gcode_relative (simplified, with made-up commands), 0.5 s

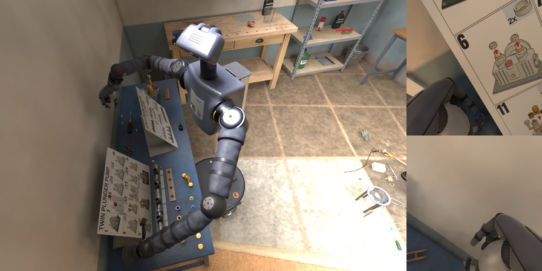R 480 -350 1134, 1 0 -100, 95 -30 1, 11, tips 14 29 125, 15 65 126, 6 43 74, -10 41 65, -22 39 60. L 661 317 826, -5 -17 -98, -96 29 0, 1, tips 15 -35 124, 16 -59 125, 7 -43 69, -10 -40 61, -21 -40 56. Base. Camera 444 637 1860, -31 -56 -77, -85 52 -4

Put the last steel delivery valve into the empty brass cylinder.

T1 G91 G1 X0.0 Y0.0 Z0.0 A0.0 B0.0 C0.0 S10.3
T2 G91 G1 X-0.5 Y0.4 Z26.5 A0.0 B0.0 C0.0 S0.0
T2 M100 (middle) 0.1 -0.2 -4.4
T2 M100 (ring) 0.1 -1.0 -2.4
T2 M100 (little) -0.6 -0.6 -2.1
